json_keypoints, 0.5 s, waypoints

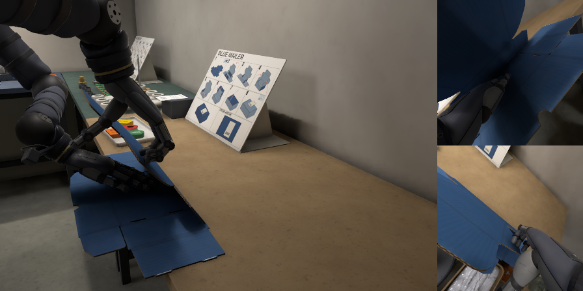R 349 -344 953, -37 -1 -93, 93 3 -37, 96, tips 17 -31 114, 23 80 105, 5 84 111, -14 79 106, -32 69 91. L 338 -157 774, 15 -5 -99, -93 32 -16, 30, tips 56 -104 75, 26 -143 98, 5 -154 102, -18 -145 98, -40 -121 88. Base. Camera 249 -892 1170, 43 84 -34, 89 -45 1
{"right": {"points": [393.2, -342.8, 1064.8, 295.2, -345.9, 974.5, 403.0, -342.9, 931.8], "thumb": [17.2, -31.0, 113.7], "index": [23.0, 80.5, 105.0], "middle": [4.8, 84.1, 110.7], "ring": [-13.5, 78.5, 105.9], "little": [-32.1, 68.9, 90.8]}, "left": {"points": [320.1, -151.3, 892.4, 315.1, -149.3, 770.0, 361.6, -165.1, 777.9], "thumb": [55.7, -103.6, 74.7], "index": [26.5, -142.8, 98.1], "middle": [4.8, -153.9, 101.8], "ring": [-17.5, -144.6, 97.9], "little": [-39.5, -120.9, 87.9]}, "base": [0.0, 0.0, 0.000]}

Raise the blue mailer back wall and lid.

{"right": {"points": [498.2, -345.6, 1099.1, 399.9, -348.8, 1009.1, 507.6, -345.7, 966.1], "thumb": [17.0, -31.1, 113.5], "index": [23.0, 80.7, 105.1], "middle": [4.8, 84.4, 111.4], "ring": [-13.5, 78.4, 105.8], "little": [-31.4, 69.3, 91.5]}, "left": {"points": [322.4, -150.5, 889.3, 316.7, -148.4, 767.3, 359.4, -162.7, 773.5], "thumb": [55.8, -103.7, 74.7], "index": [26.4, -143.4, 96.5], "middle": [1.8, -146.8, 108.9], "ring": [-17.4, -144.4, 98.0], "little": [-40.1, -123.1, 84.9]}}
